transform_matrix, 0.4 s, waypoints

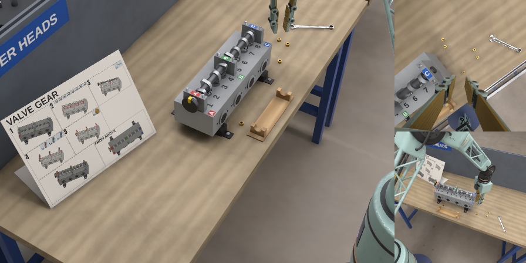R 658 -445 178, 0 0 -100, -72 -69 0, 30. Camera 59 1106 1438, 35 -58 -74, -86 -51 0
matrix: 0.694 -0.720 0.003 0.658 -0.720 -0.694 0.002 -0.445 0.001 -0.004 -1.000 0.178; gripper: 0.030

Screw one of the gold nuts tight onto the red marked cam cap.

matrix: 0.940 -0.342 -0.004 0.650 -0.342 -0.940 -0.001 -0.455 -0.003 0.002 -1.000 0.136
